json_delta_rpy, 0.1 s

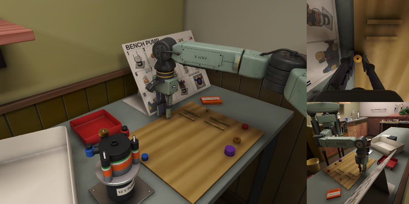R 847 61 811, 0 0 -100, -93 -37 0, 22. Base. Camera 200 349 1237, 83 -31 -47, -36 -93 -2

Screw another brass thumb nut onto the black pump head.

{"arm": {"position": {"x": 0.0, "y": 0.0, "z": 3.1}, "rotation": {"roll": 0.0, "pitch": 0.0, "yaw": 0.3}, "grip": 0.11}}
